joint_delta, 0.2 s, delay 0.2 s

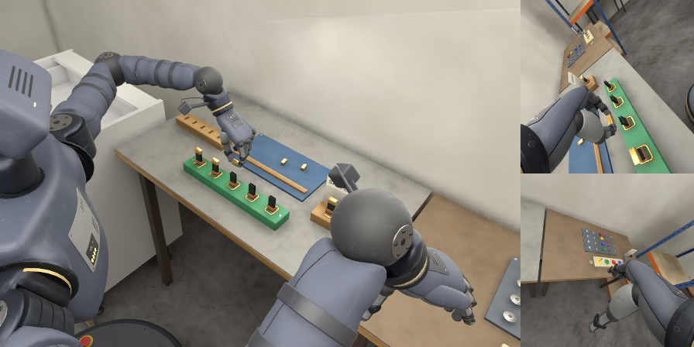R joints 118 54 -83 86 -95 89 -148, 579 -321 333, 0 0 -100, 100 0 0, 96, tips 15 -12 123, 21 106 124, 4 106 125, -13 107 122, -28 104 102. L joints 94 79 -86 118 104 -61 -16, 455 275 116, 0 0 -100, -61 80 0, 9, tips 15 -30 124, 15 -62 125, 7 -45 63, -10 -42 57, -22 -42 51. Torso joints 566. Base. Camera 313 -547 802, 19 73 -66, 97 -22 3

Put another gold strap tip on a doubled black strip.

R500500500500500500500500 L490505497522490513513491t501484495i502515495m500500500r500499499l500500500 B500500500
